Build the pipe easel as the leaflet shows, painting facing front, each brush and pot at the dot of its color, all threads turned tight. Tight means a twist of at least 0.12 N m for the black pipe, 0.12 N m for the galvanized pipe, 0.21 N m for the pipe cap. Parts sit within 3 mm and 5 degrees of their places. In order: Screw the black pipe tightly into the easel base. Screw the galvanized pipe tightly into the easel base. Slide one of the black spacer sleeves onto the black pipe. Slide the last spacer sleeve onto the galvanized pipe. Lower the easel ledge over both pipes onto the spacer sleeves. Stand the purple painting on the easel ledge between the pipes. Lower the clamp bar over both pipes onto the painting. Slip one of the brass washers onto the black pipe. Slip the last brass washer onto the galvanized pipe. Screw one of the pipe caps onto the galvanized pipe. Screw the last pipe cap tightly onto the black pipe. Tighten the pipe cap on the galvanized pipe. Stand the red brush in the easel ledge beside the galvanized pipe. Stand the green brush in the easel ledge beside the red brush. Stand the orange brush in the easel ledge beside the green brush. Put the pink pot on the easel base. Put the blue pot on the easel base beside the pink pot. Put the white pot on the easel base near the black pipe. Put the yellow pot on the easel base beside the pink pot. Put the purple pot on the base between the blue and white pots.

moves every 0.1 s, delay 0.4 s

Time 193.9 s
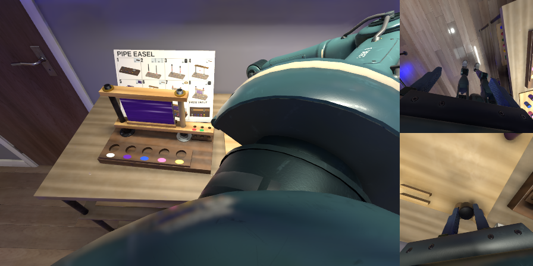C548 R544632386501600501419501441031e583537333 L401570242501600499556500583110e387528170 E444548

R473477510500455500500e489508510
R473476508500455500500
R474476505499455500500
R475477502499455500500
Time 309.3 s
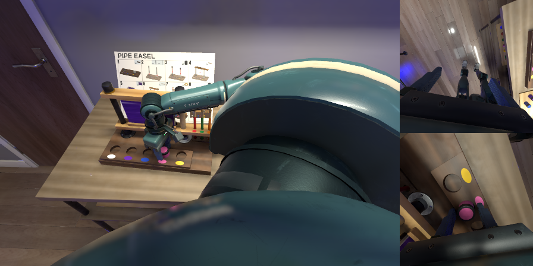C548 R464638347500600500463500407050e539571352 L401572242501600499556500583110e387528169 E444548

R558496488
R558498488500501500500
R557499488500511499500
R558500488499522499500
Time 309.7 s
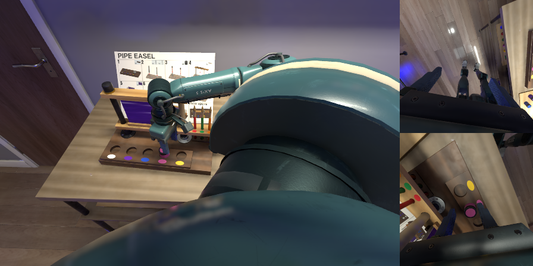C548 R475627345500600501463501407050e550562352 L401572242501600499556500583110e387528170 E444548

R558501488499533500500
R558502488500540500500e519448471
R556502488500543500500e516459470
R554503489500544500500
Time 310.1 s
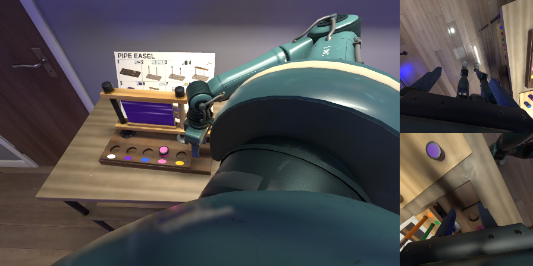C548 R500626340500600501457501410050e569539346 L401572242501600499556500583110e387528170 E444548

R552505489500540500500
R549507490500534500500
R542508492500525500500
R533510493499515500500
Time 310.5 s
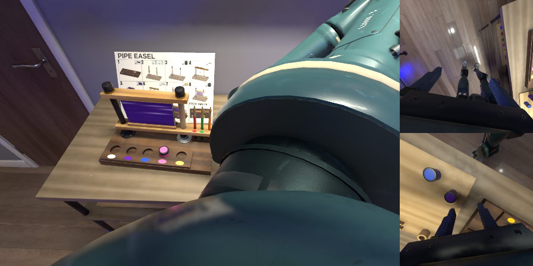C548 R526627335500600501415500448050e577516333 L401572242501600499556500583110e387528170 E444548

R520510496499507500500
R510509498500502499500
R504506499
hold
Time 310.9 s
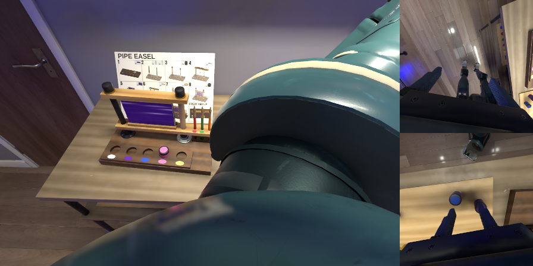C548 R547630330500600501400500497050e581508323 L401572242501600499556500583110e387528170 E444548

hold
hold
hold
hold
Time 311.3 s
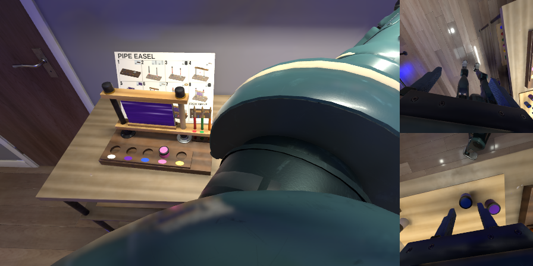C548 R553634329500600500400500503050e583509322 L401572242501600499556500583110e387528169 E444548

hold
R500509499
R500518498
R500524499
R501524499
R500519500
R500512500
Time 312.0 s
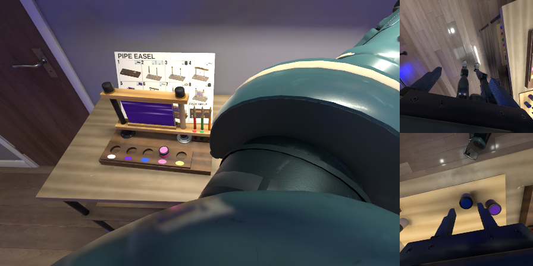C548 R554635329500600500400500503050e583511323 L401572242501600499556500583110e387528170 E444548

hold
R500501500
hold
hold
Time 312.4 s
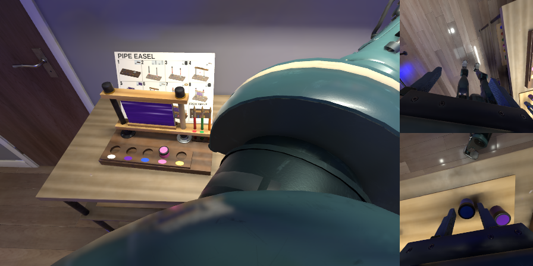C548 R553645328500600500400500503050e585521327 L401572242501600499556500583110e387528169 E444548

R500500500500500500460
R500500500500500500460
R500500500500500500460
R500500500500500500461
hold
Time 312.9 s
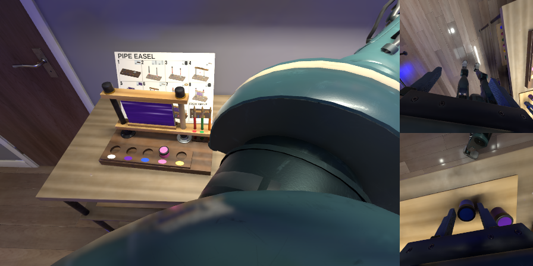C548 R553647328500600500400500503050e585522328 L401572242501600499556500583110e387528170 E444548

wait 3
R500489500
R497477500
R483469503
R466466507
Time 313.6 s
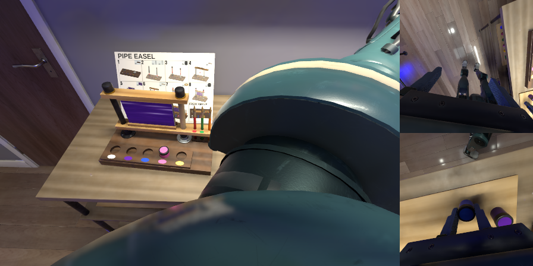C548 R554647328500600500400500503035e585522328 L401572242501600499556500583110e387528170 E444548

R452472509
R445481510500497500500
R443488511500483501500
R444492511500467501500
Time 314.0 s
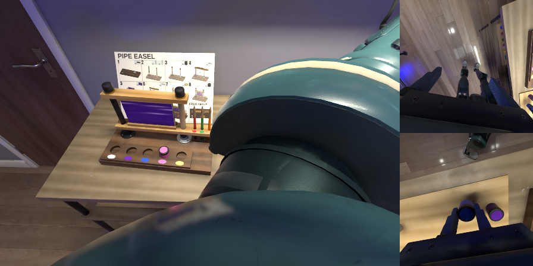C548 R550638329500600500400500503035e584515324 L401572242500600499556500583110e387528170 E444548

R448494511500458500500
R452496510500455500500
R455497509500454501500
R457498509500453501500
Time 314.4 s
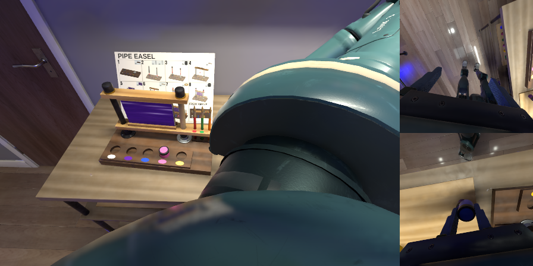C548 R527628333500600500400500492036e581520331 L401572242500600499556500583110e387528170 E444548

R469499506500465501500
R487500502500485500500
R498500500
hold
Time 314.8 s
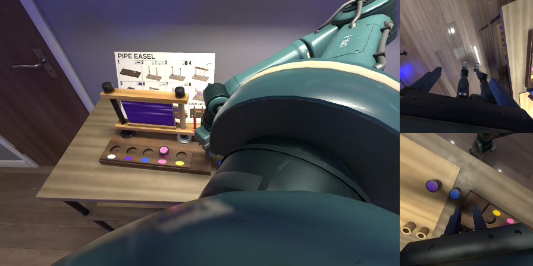C548 R505626338500600500427500432021e572535343 L401572242500600499556500583110e387528170 E444548

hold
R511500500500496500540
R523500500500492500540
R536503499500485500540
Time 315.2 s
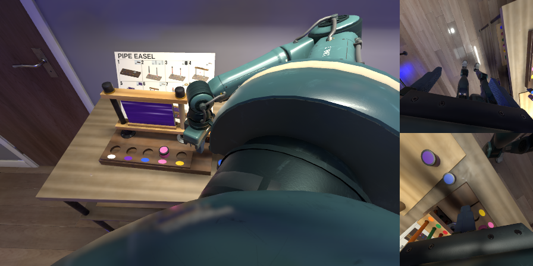C548 R497626339500600500451500413000e567542347 L401572242500600499556500583110e387528170 E444548

R543508499500480500540
R535516500500482500532
R522522500500486500500
R510520501500492500500
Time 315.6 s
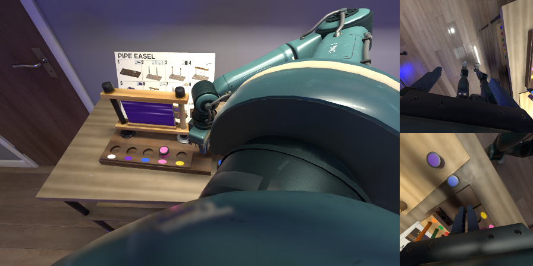C548 R502626339500600500456500410011e570538344 L401572242501600499556500583110e387528169 E444548

R504515500
R501507499500499500500
R500502500
hold
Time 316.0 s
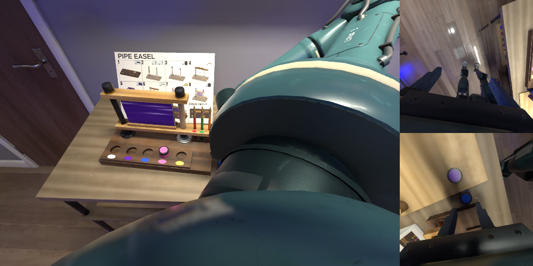C548 R517632339500600500481500402047e575528340 L401572242501600499556500583110e387528170 E444548

hold
hold
hold
hold
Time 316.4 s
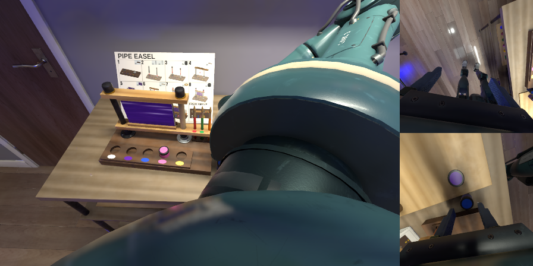C548 R518636339500600500485500401052e574530341 L401572242501600499556500583110e387528170 E444548

R499508499
R499518498
R500523499
R501523499
R500518499
R500512500
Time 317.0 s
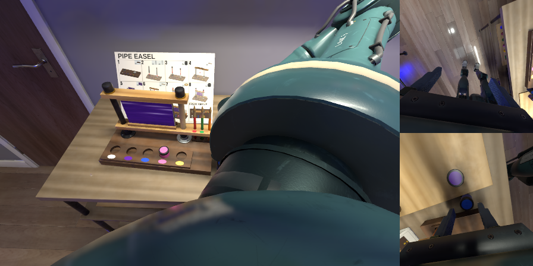C548 R517639339500600500485500401052e573531341 L401572242501600499556500583110e387528170 E444548

R500506500
hold
hold
R500500500499500500460
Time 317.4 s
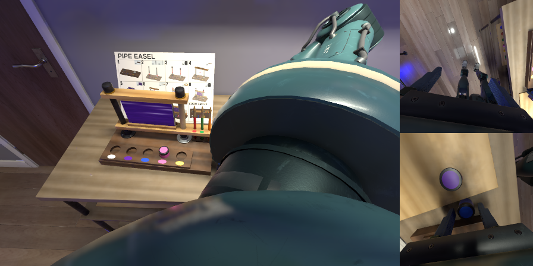C548 R517648338500600500485500401052e571538344 L401572242501600499556500583110e387528170 E444548

R500500500499500500460
R500500501500500500460
R500499500501500500460
hold
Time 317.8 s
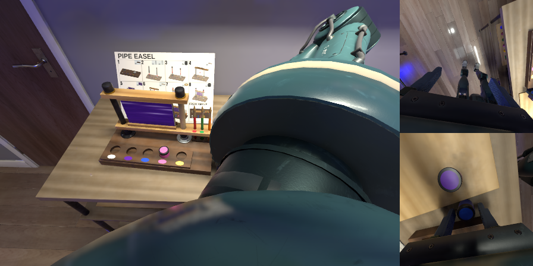C548 R517649338500600500485500401052e570539345 L401572242501600499556500583110e387528170 E444548

R500500500
hold
hold
hold
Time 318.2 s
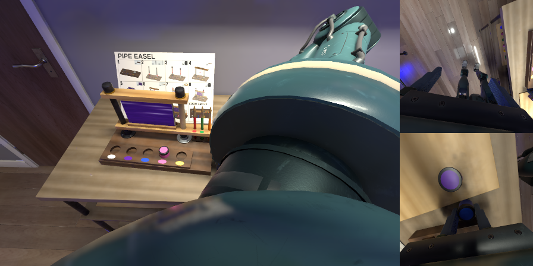C548 R517648338500600500485500401035e570539345 L401572242501600499556500583110e387528170 E444548

R500490500
R499478500
R496466500
R489461501
R472466505
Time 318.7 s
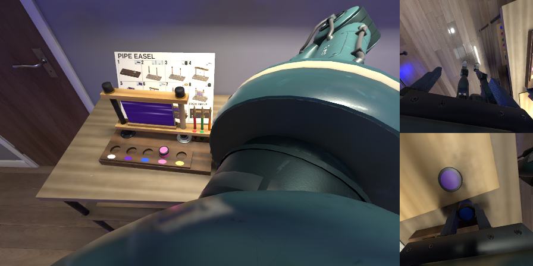C548 R517648338500600500485500401035e570539345 L401572242501600499556500583110e387528170 E444548

R454475507499499500500
R444484509499492500500
R441489509500484500500
R441493508500479500500
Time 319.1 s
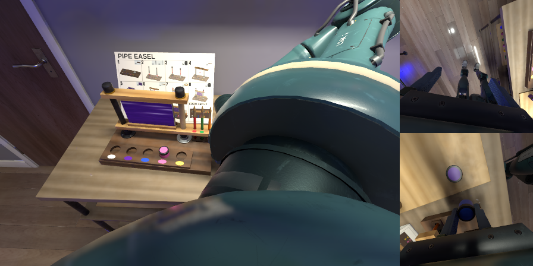C548 R514633339500600500484500401035e573531342 L401572242500600499556500583110e387528170 E444548

R441495509500476501500e453541516
R441497509501475501500e449532513
R441499509501477501500
R445502508500485500500
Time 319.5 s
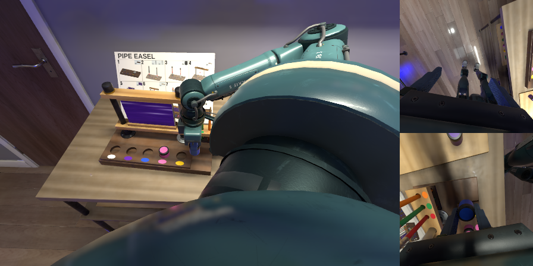C548 R489626343500600499501499400035e564546348 L401572242500600499556500583110e387528169 E444548

R450506508500492500500
R462513506
R475518504
R488518502501500501500
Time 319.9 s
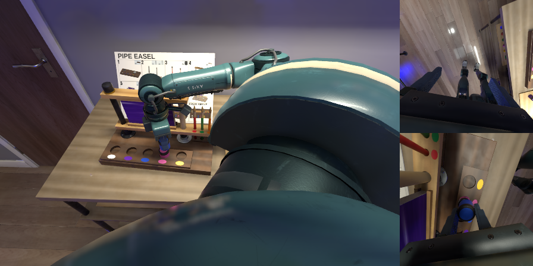C548 R463625346500600499535499406035e542562354 L401572242500600499556500583110e387528170 E444548

R496514501
R499507500
hold
hold
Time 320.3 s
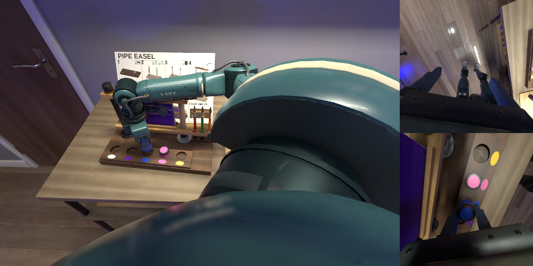C548 R448631349500600499540499408035e525570354 L401572242500600499556500583110e387528170 E444548

hold
hold
hold
hold
R500502500
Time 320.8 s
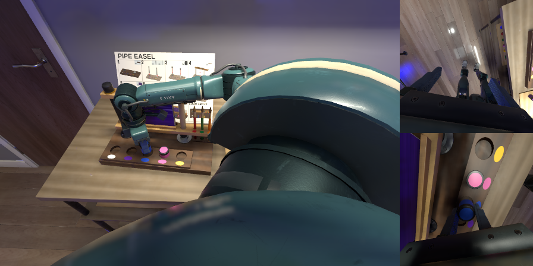C548 R448633349500600500540500408035e524571353 L401572242501600499556500583110e387528170 E444548

R501504500
R501505500
R500505501
R500505500
R500505500
R500505500
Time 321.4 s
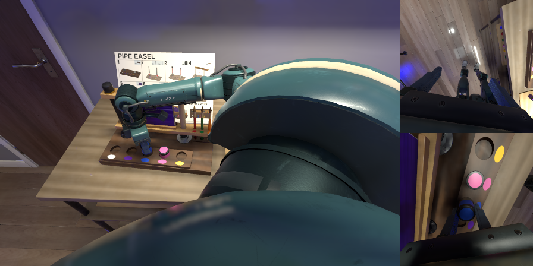C548 R448635349500600500540500408035e524571353 L401572242501600499556500583110e387528170 E444548

R500505500
R500505500
R500505500
R500505500
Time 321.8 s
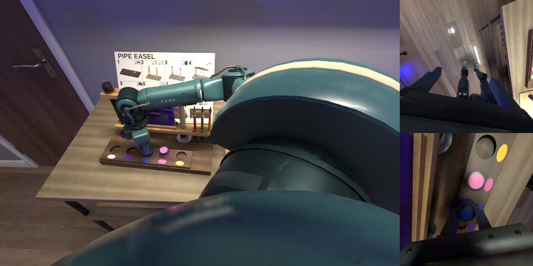C548 R448637349500600500540500408035e524572353 L401572242501600499556500583110e387528170 E444548

R500505500
R500504500
hold
hold
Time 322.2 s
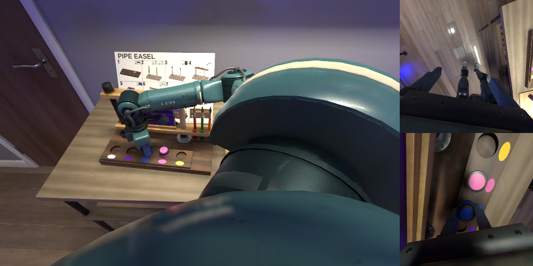C548 R448639349500600500540500408035e523573352 L401572242501600499556500583110e387528170 E444548

R500501500499500499515
hold
R500501500500500500500
hold
hold
